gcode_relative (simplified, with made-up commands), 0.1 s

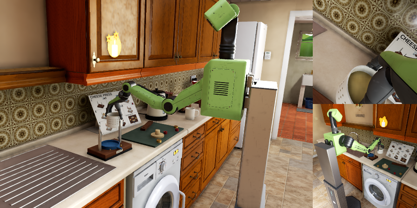R 729 -206 169, -1 0 -100, 99 -12 -1, 96, tips 15 -11 123, 21 106 124, 4 100 126, -13 96 122. Base. Camera -117 1096 605, 39 -90 -22, -91 -40 4

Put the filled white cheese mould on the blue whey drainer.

G91 G1 X0.9 Y22.8 Z1.0 A0.2 B-0.1 C2.9 S83.6
